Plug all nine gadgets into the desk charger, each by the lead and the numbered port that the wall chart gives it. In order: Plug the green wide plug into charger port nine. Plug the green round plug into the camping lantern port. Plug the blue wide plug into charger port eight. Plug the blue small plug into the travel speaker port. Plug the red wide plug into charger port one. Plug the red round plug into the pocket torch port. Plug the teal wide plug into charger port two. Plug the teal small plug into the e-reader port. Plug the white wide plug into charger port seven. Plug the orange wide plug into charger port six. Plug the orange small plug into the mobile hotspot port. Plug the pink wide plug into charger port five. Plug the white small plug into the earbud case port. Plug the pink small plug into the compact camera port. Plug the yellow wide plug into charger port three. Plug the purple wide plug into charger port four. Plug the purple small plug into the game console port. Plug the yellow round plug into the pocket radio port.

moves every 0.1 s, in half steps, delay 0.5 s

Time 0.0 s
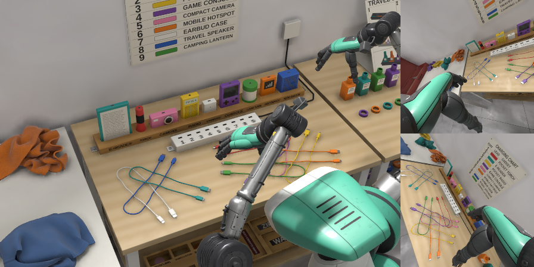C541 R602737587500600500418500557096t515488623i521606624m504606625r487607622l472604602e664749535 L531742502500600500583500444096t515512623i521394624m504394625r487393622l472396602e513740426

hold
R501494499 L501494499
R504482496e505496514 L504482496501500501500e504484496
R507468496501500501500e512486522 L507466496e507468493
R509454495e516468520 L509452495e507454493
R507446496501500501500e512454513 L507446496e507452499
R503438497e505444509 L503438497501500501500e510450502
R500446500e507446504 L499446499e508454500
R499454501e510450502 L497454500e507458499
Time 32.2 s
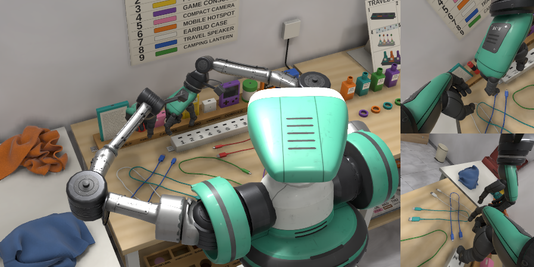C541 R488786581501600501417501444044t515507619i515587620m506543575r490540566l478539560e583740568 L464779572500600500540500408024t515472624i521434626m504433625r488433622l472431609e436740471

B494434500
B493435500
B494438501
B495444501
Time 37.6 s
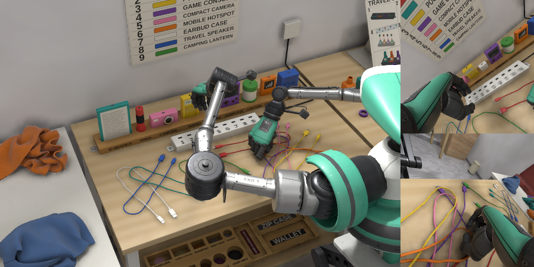C541 R556826590500600500442500418007t517531606i518563608m506543574r490540566l478539560e644761585 L511776593500600500540500408024t515472624i521434626m504433625r488433622l472431609e503741487

Ri500495500
Rt500501500
Rt500501500i500495500
Rt500502500i500496500
Rt500503500i500496500
Rt500504500i500495500
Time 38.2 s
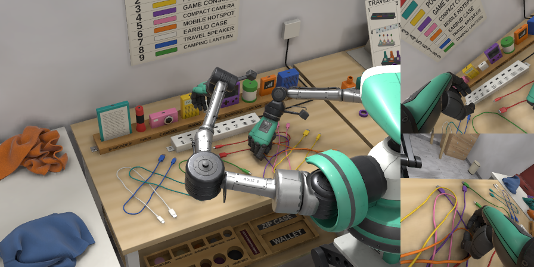C541 R556827590500600500442500418000t517536606i518558608m506543574r490540566l478539560e644762585 L511776593500600500540500408024t515472624i521434626m504433625r488433622l472431609e503741487

Rt500504500
Rt500505500i500499500
Rt501503498i501497498r500500499l501500499
Rt501507496i501493496m500500497r500500497l501500498
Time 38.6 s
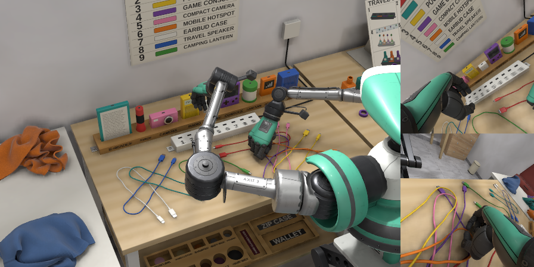C541 R556827590500600500442500418000t517537607i519554608m506543574r490540566l478539560e644762585 L511776593500600500540500408024t515472624i521434626m504433625r488433622l472431609e503741487

Rt502510493i502489493l501500497
Rm500500497r500500497
Rt502511493i502489493m500500497r500500497l501500497
R501498499t502513492i502488492m500500497r500500497
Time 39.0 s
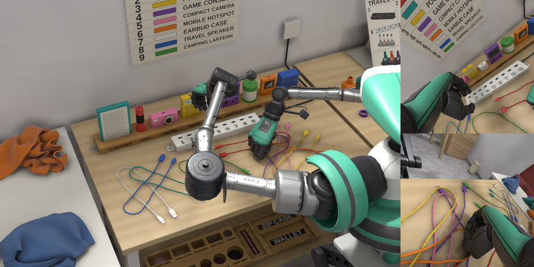C541 R556826590500600500442500418000t517539608i519554609m506543574r490540566l478539560e644762585 L511776593500600500540500408024t515472624i521434626m504433625r488433622l472431609e503741487

R501494499m500500497r500500497l500500498
R500482500m500500497r500500497l500500498e503484506
R500468500t502513492m500500497l500500498
R503450500m500500497r500501498l500501498
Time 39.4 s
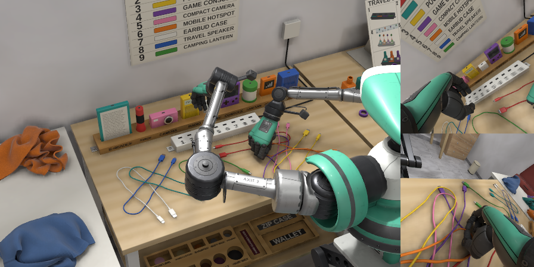C541 R556827590500600500442500419000t518539607i520553608m506543571r490540563l479539557e644762585 L511776593500600500540500408024t515472624i521434626m504433625r488433622l472431609e503741487

R507436499m500500497
R510418499m500501498r500501498l500501499
R511406500r499501499l500501499e519452512
R514398501m500501499e517446512
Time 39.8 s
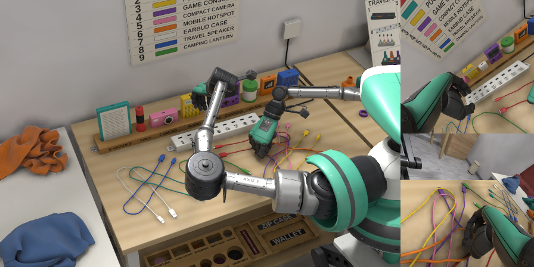C541 R556825590500600501442501418000t517540607i519552608m506543567r490540559l479539554e644761586 L511776593500600500540500408024t515472624i521434626m504433625r488433622l472431609e503741487

R514396501r500501499l500501499e518448508
R517400498r500502499e517454506
R518404499e515456505
R521412499e517460503
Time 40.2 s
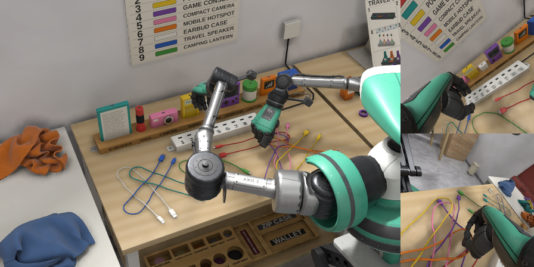C541 R558811590500600501442501418000t517540607i519552608m506544563r490541557l479540552e647755588 L511776593500600500540500408024t515472624i521434626m504433625r488433622l472431609e503741487

R521418499e518466502
R523422501e517464501
R524426499e514468501
R524424499e517464498
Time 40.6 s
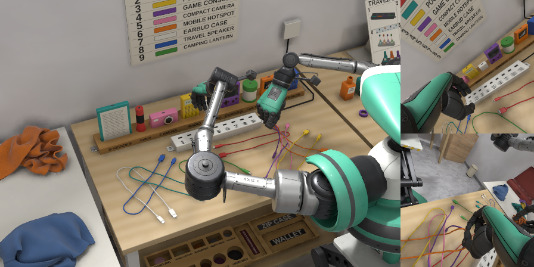C541 R561790590500600501442500418000t517540607i519552608m506545563r490542556l478542551e651744590 L511776593500600500540500408024t515472624i521434626m504433625r488433622l472431609e503741487

R524424499
R521420499
R518418499
R513410499
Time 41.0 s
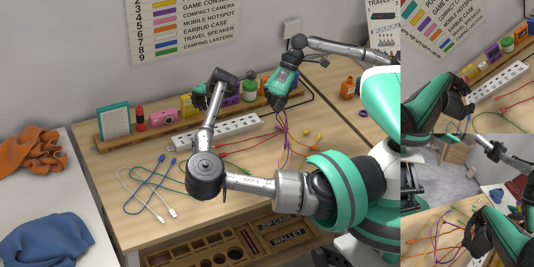C541 R565774590500600501442500418000t517540607i519552608m506545563r490543556l478542551e655736591 L511776593500600500540500408024t515472624i521434626m504433625r488433622l472431609e503741487

R507406499e485454481 Le500498500
R504408499e478452477
R501418499e477462475
R501440499e477470481
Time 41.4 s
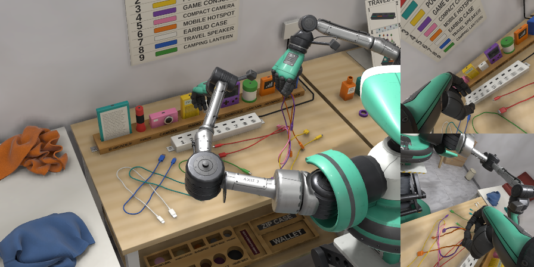C541 R570758590500600501442500418000t517540607i519552608m506545563r490543556l478542551e658730591 L511776593500600500540500408024t515472624i521434626m504433625r488433622l472431609e503741487

R500460500e484482485
R500478500e489488491
hold
hold
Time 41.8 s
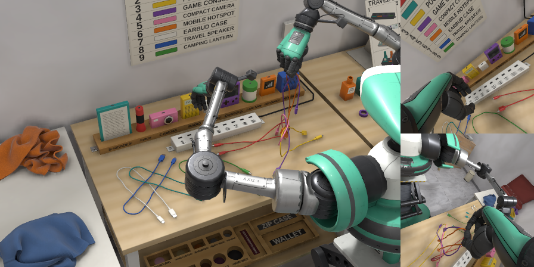C541 R571740590500600500442500418000t517540607i519552608m506545563r490543556l478542551e656721587 L511776593500600500540500408024t515472624i521434626m504433625r488433622l472431609e503741487

hold
hold
hold
hold
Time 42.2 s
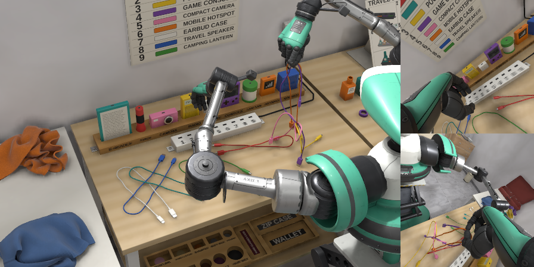C541 R571732590500600500442500418000t517540607i519552608m506545563r490543556l478542551e652717584 L511776593500600500540500408024t515472624i521434626m504433625r488433622l472431609e503741487

hold
hold
hold
hold
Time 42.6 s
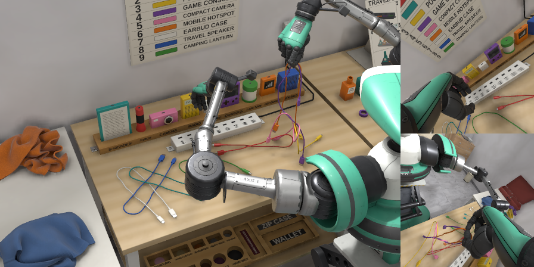C541 R571732590500600500442500418000t517540607i519552608m506545563r490543556l478542551e652717584 L511776593500600500540500408024t515472624i521434626m504433625r488433622l472431609e503741487

hold
hold
hold
hold
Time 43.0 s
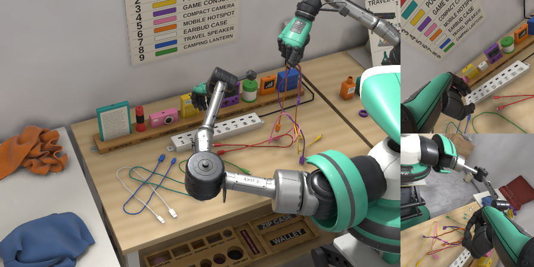C541 R571732590500600500442500418000t517540607i519552608m506545563r490543556l478542551e652717584 L511776593500600500540500408024t515472624i521434626m504433625r488433622l472431609e503741487

hold
hold
hold
hold
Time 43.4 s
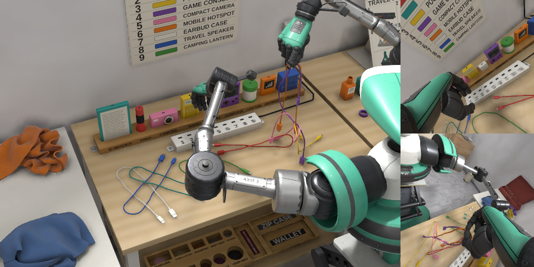C541 R571732590500600500442500418000t517540607i519552608m506545563r490543556l478542551e652717584 L511776593500600500540500408024t515472624i521434626m504433625r488433622l472431609e503741487

hold
hold
hold
hold
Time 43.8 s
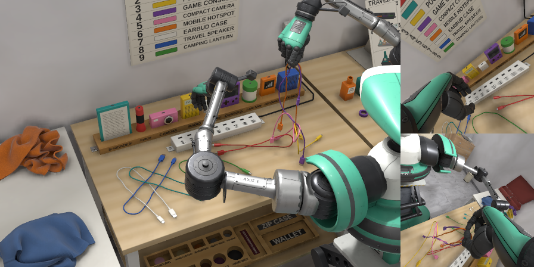C541 R571732590500600500442500418000t517540607i519552608m506545563r490543556l478542551e652717584 L511776593500600500540500408024t515472624i521434626m504433625r488433622l472431609e503741487

R499492499499502501500
R499484499497506503500
R497472497496510504500
R496462498496514507500
R494452497493518510500
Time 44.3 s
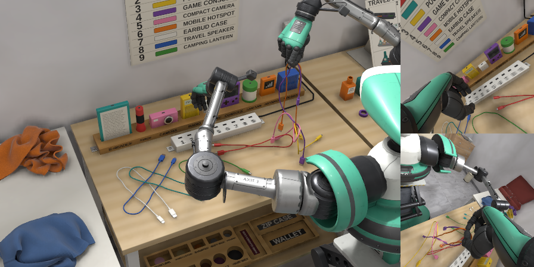C541 R571732590500600500442500418000t517540607i519552608m506545563r490543556l478542551e652717584 L511776593500600500540500408024t515472624i521434626m504433625r488433622l472431609e503741487

R492448497491522511500
R492444497491522511500
R492444497492522512500
R493442496492522512500e519478494
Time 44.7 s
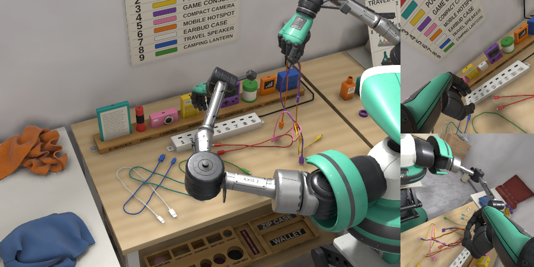C541 R570729590498600498438497421000t517540607i519552608m506545563r490543556l478542551e652716584 L511776593500600500540500408024t515472624i521434626m504433625r488433622l472431609e503741487

R493444496491522511500
R493442496491522511500
R492444497491522511500
R492444497492524512500
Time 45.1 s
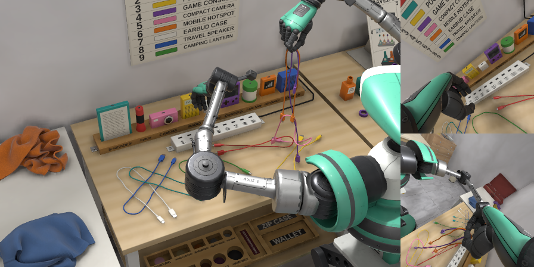C541 R568718589490599493428488432000t517540607i519552608m506545563r490543556l478542551e654714583 L511776593500600500540500408024t515472624i521434626m504433625r488433622l472431609e503741487

R493446498491522511500
R494448497491520511500
R493456496493516510500
R496470496496512507500
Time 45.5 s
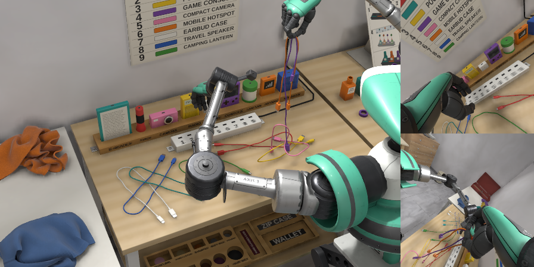C541 R566706588481598490420478445000t517540607i519552608m506545563r490543556l478542551e657710582 L511776593500600500540500408024t515472624i521434626m504433625r488433622l472431609e503741487

R497480497498508504500
hold
R500496500
hold
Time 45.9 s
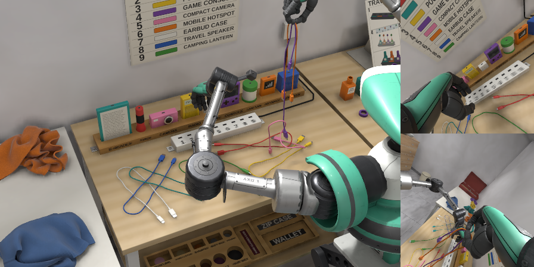C541 R564696588472595487414469459000t517540607i519552608m506545563r490543556l478542551e658707580 L511776593500600500540500408024t515472624i521434626m504433625r488433622l472431609e503741487

hold
hold
hold
Re504494496
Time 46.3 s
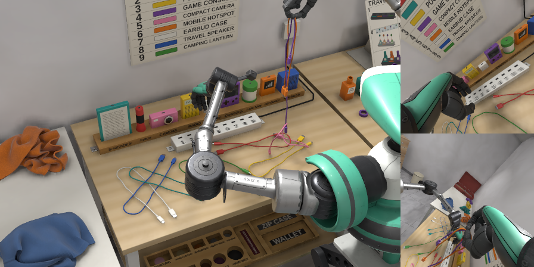C541 R564692588469594487413466463000t517540607i519552608m506545563r490543556l478542551e659705580 L511776593500600500540500408024t515472624i521434626m504433625r488433622l472431609e503741487

R501500499
hold
hold
hold
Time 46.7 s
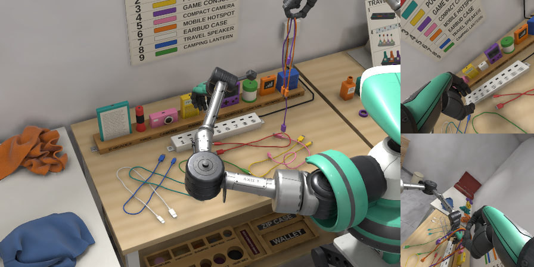C541 R564692588469594487413466463000t517540607i519552608m506545563r490543556l478542551e659705580 L511776593500600500540500408024t515472624i521434626m504433625r488433622l472431609e503741487

hold
hold
hold
hold
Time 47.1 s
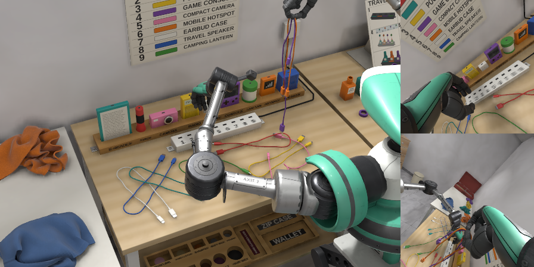C541 R564693588469594487413467463000t517540607i519552608m506545563r490543556l478542551e660704579 L511776593500600500540500408024t515472624i521434626m504433625r488433622l472431609e503741487

hold
hold
hold
hold
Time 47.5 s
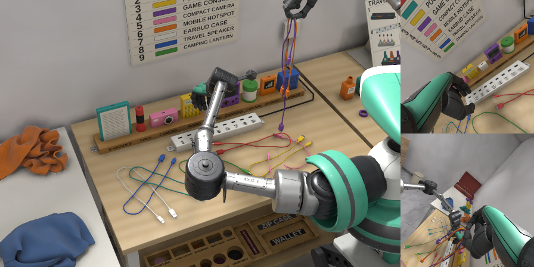C541 R564693588469594487413467463000t517540607i519552608m506545563r490543556l478542551e660704579 L511776593500600500540500408024t515472624i521434626m504433625r488433622l472431609e503741487

hold
hold
hold
hold
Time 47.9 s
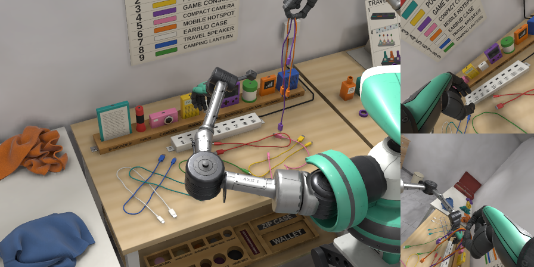C541 R564692588469594487413467463000t517540607i519552608m506545563r490543556l478542551e660704579 L511776593500600500540500408024t515472624i521434626m504433625r488433622l472431609e503741487

hold
hold
R512504495
R524512491500498497500
R544522486502496496500
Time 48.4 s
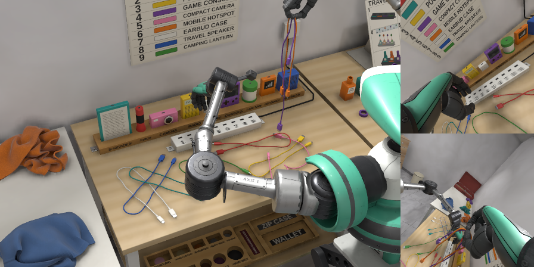C541 R564692588469594487413467463000t517540607i519552608m506545563r490543556l478542551e660704579 L511776593500600500540500408024t515472624i521434626m504433625r488433622l472431609e503741487

R563532480504494493500
R582542476505492490500
R592548472503490489500e590526517
R594552472503488489500e586526513
R589558475505486487500e576528508
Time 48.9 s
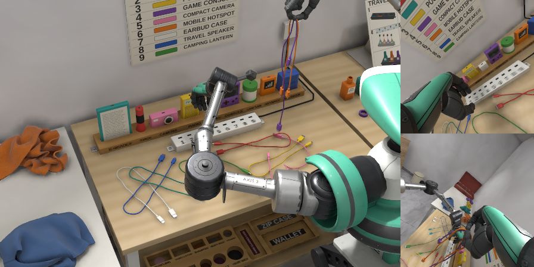C541 R566694587470594487413467463000t517540607i519552608m506545563r490543556l478542551e663705580 L511776593500600500540500408024t515472624i521434626m504433625r488433622l472431609e503741487

R576564484506482486500e558528506
R562570494508480485500
R551576505508476485500
R545580510509472486500
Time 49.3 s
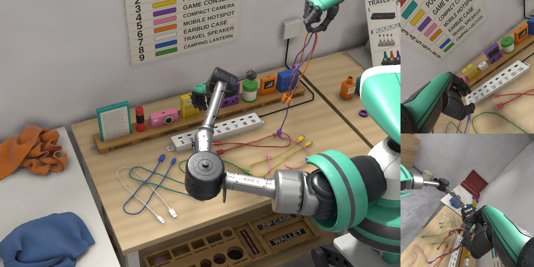C541 R581702582475596489413473458000t517540607i519552608m506545563r490543556l478542551e679710585 L511776593500600500540500408024t515472624i521434626m504433625r488433622l472431609e503741487

R546580514510466488500
R549578515509462489500e515532508
R553574516507456490500e514530506
R556572516507452493500e512534508
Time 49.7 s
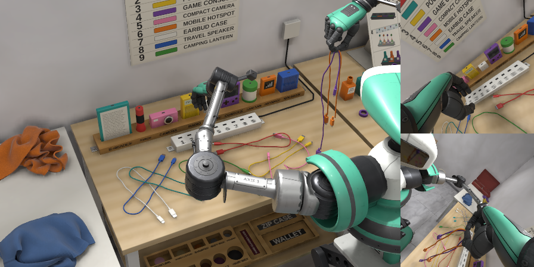C541 R597715579485598491417483447000t517540607i519552608m506545563r490543556l478542551e692716586 L511776593500600500540500408024t515472624i521434626m504433625r488433622l472431609e503741487

R556570519507450493500e511532506
R553568522506450495500
R546568529502450496500
R538566535500454497500
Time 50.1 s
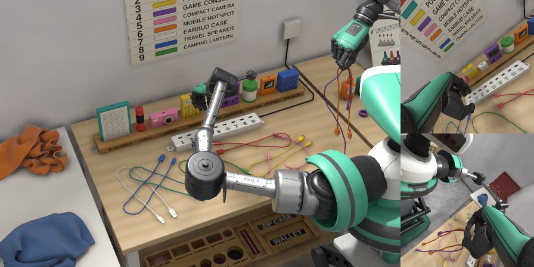C541 R607732581494600496430493429000t517540607i519552608m506545563r490543556l478542551e696724589 L511776593500600500540500408024t515472624i521434626m504433625r488433622l472431609e503741487

R527562543500462497500
R514558550501472499500
R498554557e476512509
R488554563
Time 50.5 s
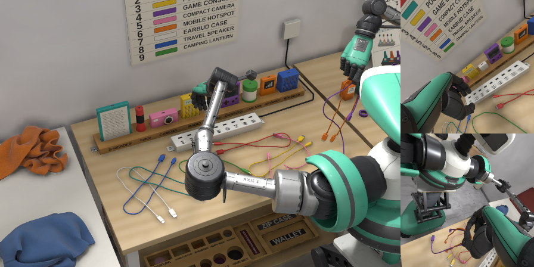C541 R619746585499600500458499409000t517540607i519552608m506545563r490543556l478542551e699730590 L511776593500600500540500408024t515472624i521434626m504433625r488433622l472431609e503741487

R482554569501506499500
R479558574500514500500
R477558578500524500500
R476560580503530500500
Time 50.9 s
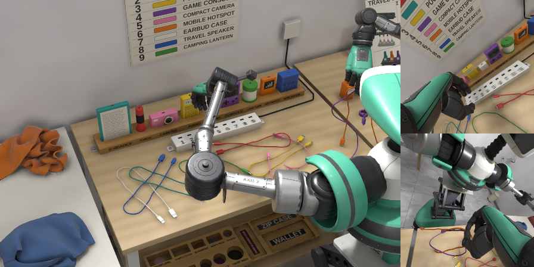C541 R625759594500600500484500401000t517540607i519552608m506545563r490543556l478542551e697737592 L511776593500600500540500408024t515472624i521434626m504433625r488433622l472431609e503741487

R474564578503536500500e467514506
R476566577503542500500
R477568576503548500500
R479572574503552500500
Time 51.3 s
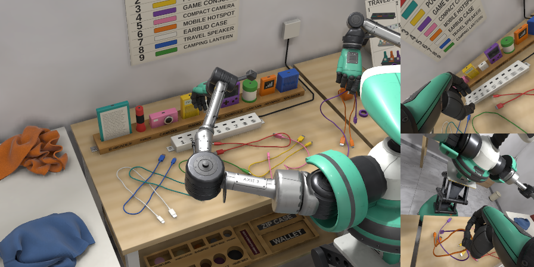C541 R622771608500600499482499402000t517540607i519552608m506545563r490543556l478542551e691740593 L511776593500600500540500408024t515472624i521434626m504433625r488433622l472431609e503741487

R478574570501554501500
R481574567501556501500
R481572559503556500500
R484570553503554500500e497522497
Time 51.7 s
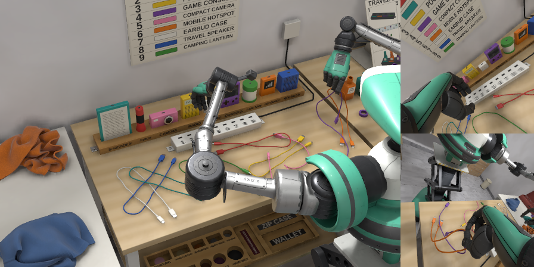C541 R617784624501600499459499409000t517540607i519552608m506545563r490543556l478542551e684744595 L511776593500600500540500408024t515472624i521434626m504433625r488433622l472431609e503741487

R486568546504554502500
R487564542504552502500
R489558535501548501500
R490548531501542501500
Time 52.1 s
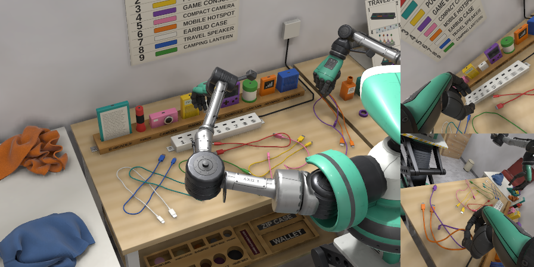C541 R613799638501600499430499429000t517540607i519552608m506545563r490543556l478542551e679751595 L511776593500600500540500408024t515472624i521434626m504433625r488433622l472431609e503741487

R492534524501530501500
R494522514501520501500
R496510507
hold
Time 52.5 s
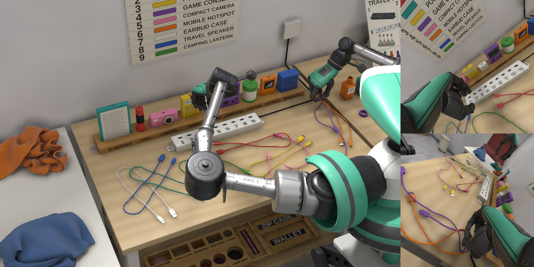C541 R610813648501600500409501459000t517540607i519552608m506545563r490543556l478542551e678756595 L511776593500600500540500408024t515472624i521434626m504433625r488433622l472431609e503741487

hold
hold
Rt502512492i502488493
Rt501504500i501497500m500500502r500499502l500499501
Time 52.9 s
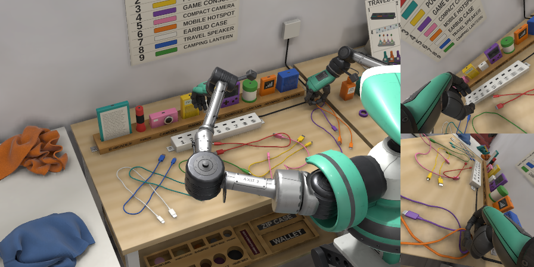C541 R608821652500600499402500479000t517540607i519552608m506545563r490543556l478542551e678759594 L511776593500600500540500408024t515472624i521434626m504433625r488433622l472431609e503741487

Rt499485510i498516510m500499507r500499504l500499503
Rt497471512i496529511m500500508r500498508l501497506
Rt496472509i495533509m500500506l501498507
Rt497481503i498520503m500500505
Rr500500502
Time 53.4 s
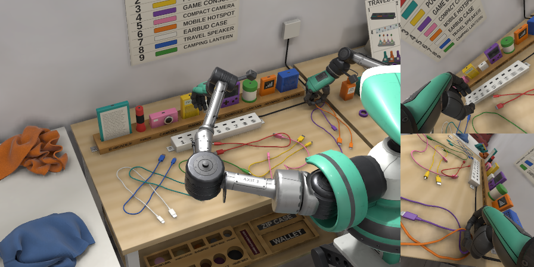C541 R608822653500600500402500481000t517539607i520552608m506545563r490543556l478542551e678760594 L511776593500600500540500408024t515472624i521434626m504433625r488433622l472431609e503741487

Ri500501500r500500502
hold
hold
Rt502500500
